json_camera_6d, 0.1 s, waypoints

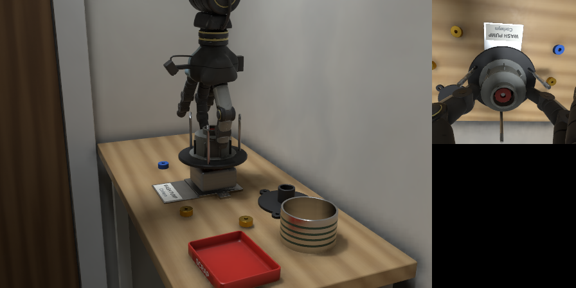R -7 -31 1009, -1 94 34, -37 -32 87, 76, tips 0 -52 176, 30 120 162, 0 47 178, -30 124 157. Camera 409, 0 -95 -31
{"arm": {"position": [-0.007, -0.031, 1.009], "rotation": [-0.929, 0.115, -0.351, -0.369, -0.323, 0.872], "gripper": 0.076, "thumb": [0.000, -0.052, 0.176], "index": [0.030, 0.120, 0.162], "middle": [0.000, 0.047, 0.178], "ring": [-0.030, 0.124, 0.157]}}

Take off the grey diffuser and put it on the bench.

{"arm": {"position": [-0.007, -0.031, 1.009], "rotation": [-0.929, 0.113, -0.352, -0.369, -0.319, 0.873], "gripper": 0.059, "thumb": [0.000, -0.045, 0.176], "index": [0.030, 0.118, 0.162], "middle": [0.000, 0.039, 0.177], "ring": [-0.030, 0.115, 0.165]}}
